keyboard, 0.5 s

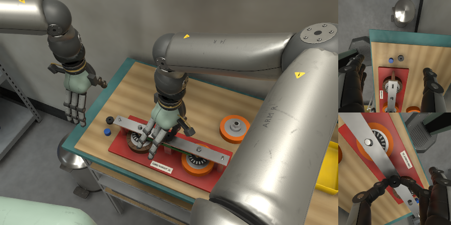R -28 713 427, -7 100 -5, -76 -8 -64, 23, tips 0 -21 145, 23 82 143, 0 19 146, -23 86 142. L -264 684 533, 0 100 -1, 42 1 91, 126, tips 0 76 145, 23 -74 147, 0 -74 146, -23 -74 146. Base. Camera 838, -3 82 58, 100 4 0

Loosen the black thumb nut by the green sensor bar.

R> q63 x15 index 0 -4 2
